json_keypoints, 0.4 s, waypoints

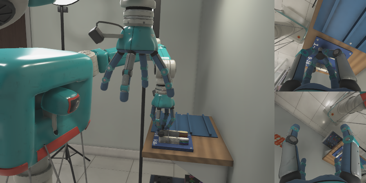R 405 -141 257, 0 0 -100, 0 100 0, 126, tips 0 -73 123, 72 0 123, 0 72 123, -72 0 123. L 400 229 47, 1 0 -100, 21 98 0, 18, tips 0 16 123, 16 0 123, 0 -16 124, -16 0 123. Base. Camera 546 -604 355, -28 94 -21, 96 29 3
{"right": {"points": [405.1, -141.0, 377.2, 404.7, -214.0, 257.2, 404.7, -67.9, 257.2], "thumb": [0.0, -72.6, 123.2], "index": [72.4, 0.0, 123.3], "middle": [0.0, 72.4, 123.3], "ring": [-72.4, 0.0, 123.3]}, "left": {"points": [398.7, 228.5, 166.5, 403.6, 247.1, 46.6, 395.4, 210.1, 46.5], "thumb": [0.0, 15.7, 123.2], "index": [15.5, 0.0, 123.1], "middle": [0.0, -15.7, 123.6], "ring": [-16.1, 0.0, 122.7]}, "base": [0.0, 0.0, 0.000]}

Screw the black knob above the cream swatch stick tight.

{"right": {"points": [405.1, -141.0, 377.2, 404.6, -214.0, 257.2, 404.7, -67.9, 257.2]}, "left": {"points": [398.3, 228.5, 166.1, 409.7, 233.7, 46.2, 388.8, 223.6, 46.0], "thumb": [0.0, 7.9, 119.3], "index": [5.4, 0.0, 118.3], "middle": [0.0, -3.7, 118.0], "ring": [-6.6, 0.0, 118.7]}}
